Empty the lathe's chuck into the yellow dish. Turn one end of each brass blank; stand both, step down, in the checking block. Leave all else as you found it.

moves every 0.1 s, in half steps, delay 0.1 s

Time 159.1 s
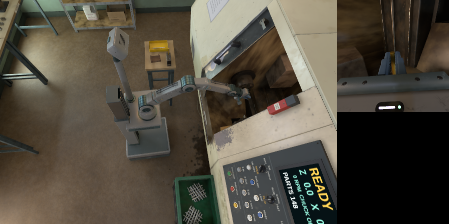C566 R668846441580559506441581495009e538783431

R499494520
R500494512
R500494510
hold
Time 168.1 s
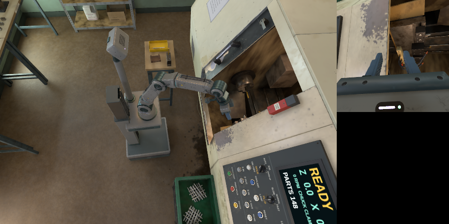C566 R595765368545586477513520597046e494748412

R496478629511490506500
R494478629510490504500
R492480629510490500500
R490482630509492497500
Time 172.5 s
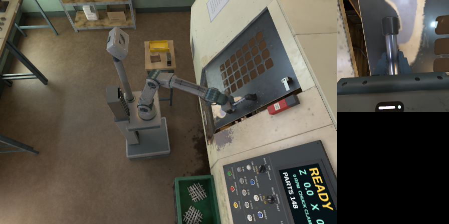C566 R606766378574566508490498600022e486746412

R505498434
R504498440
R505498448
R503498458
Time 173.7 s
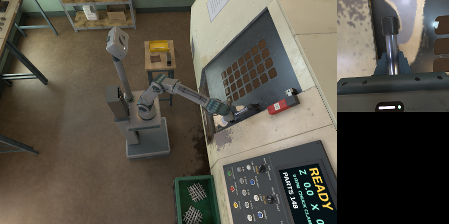C566 R607766366574566509490498599022e493749406

R504498462494506499500
hold
hold
R504498476494506497524
R502498488
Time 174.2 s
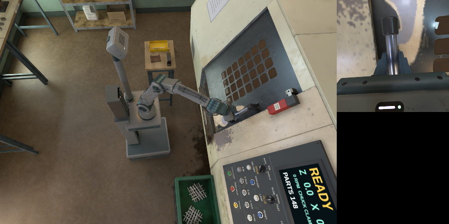C566 R607766366574567509490498599022e493749406

R500500510
R497498518498500500500
R482490511
R459480503
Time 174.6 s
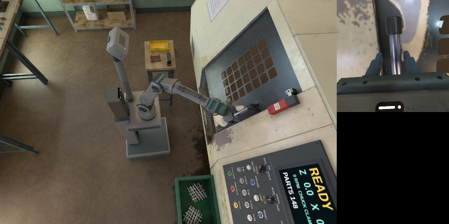C566 R607766365575566506492500600046e490748408

R430468492
R419470476498502498500
R430492448499504496500
R451514421497506493460
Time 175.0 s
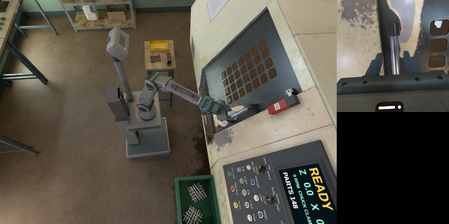C566 R595761363575566505493501600046e482745409

R471538398495508491460
R485550388493508491471
R487554386494510489500
R489554387494510489500
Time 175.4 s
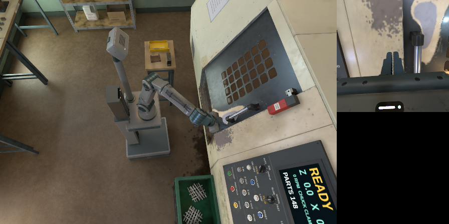C566 R588768341580560499498504600002e482746404

R489554387494510489500
R489556387494510489500
R491556387496510489500e537526448
R489554387494510489500e538530444
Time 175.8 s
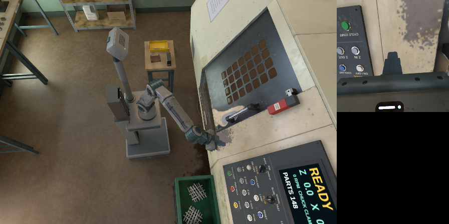C566 R586779317584553491506508600000e489750395

R490552389494508489500
R490550393494508489500
R497546410495508491500
R510540431497506493500
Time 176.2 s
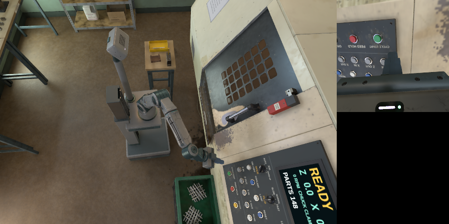C566 R584790294588546484512511599000e495757381

R522530455
R529524470498502498500
R536520482
R537518488
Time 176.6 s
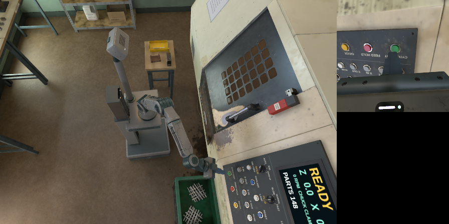C566 R588797285588543482515511598000e500763375

R532514493
R521510497
R514506500
R512506502
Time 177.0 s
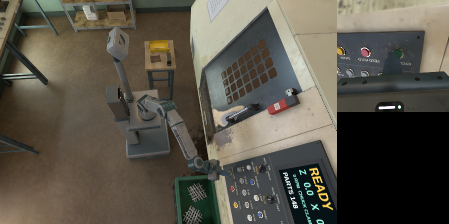C566 R594799284588543481515511598000e503766373

R516508501
R520510501
R522510502
R524512502
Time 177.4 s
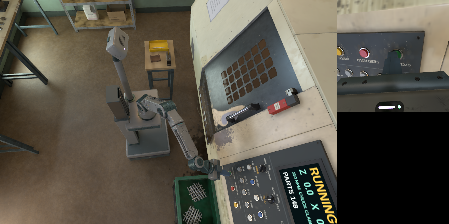C566 R595800284588543481515511598000e503767372

hold
hold
R501500506
R479486517
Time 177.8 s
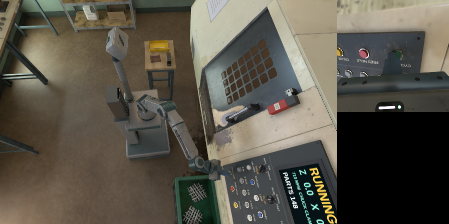C566 R595800284588543481515511598000e503767372

R461462540
R451436563
R459418576
R478416583500502500500
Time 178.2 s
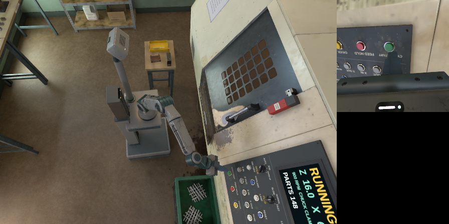C566 R589793291588543482515512598000e497759380

R493416590
R496414593500500500540
R496414593502500500540
R498414593502500500531
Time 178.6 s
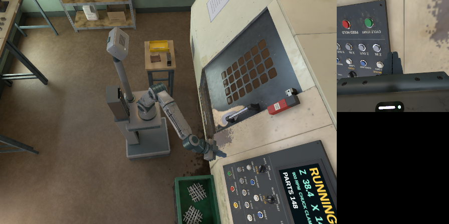C566 R586773312588543481516512598030e485748399

R498414595
R498414597
R500414595
R500416595500498498500
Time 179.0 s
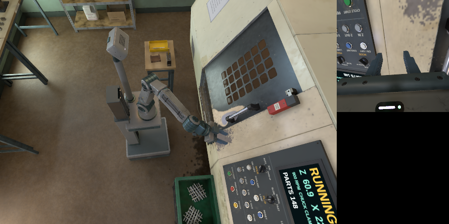C566 R585757329588543481516511598046e477745407

R501420591
R498424585
R501440567
R501460545
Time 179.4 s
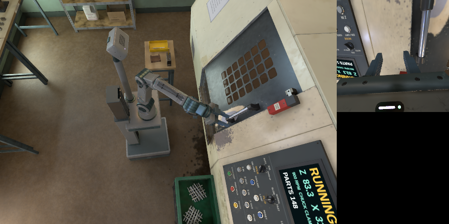C566 R584739350588543481516512598046e468743414

R500480522
hold
hold
hold
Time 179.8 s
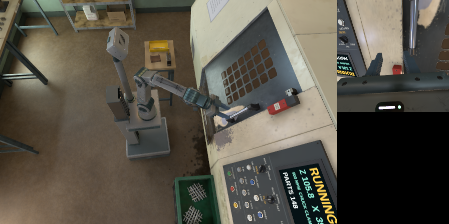C566 R584735355588543481516511598046e467743414

hold
hold
hold
hold
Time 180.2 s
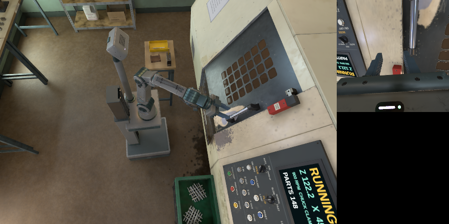C566 R584735355588543481515511598046e467743414

hold
hold
hold
hold
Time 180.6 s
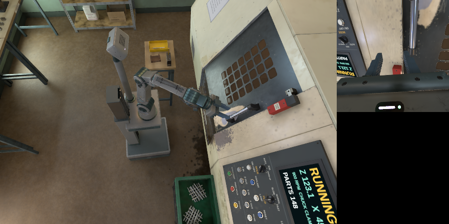C566 R584735354588543481515511598046e467743414

hold
hold
hold
hold
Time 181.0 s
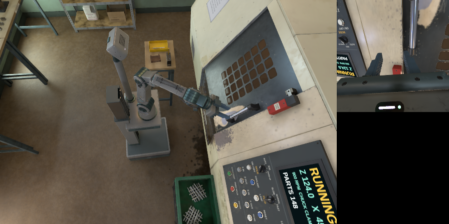C566 R584735354588543481515511598046e467743414

hold
hold
hold
hold
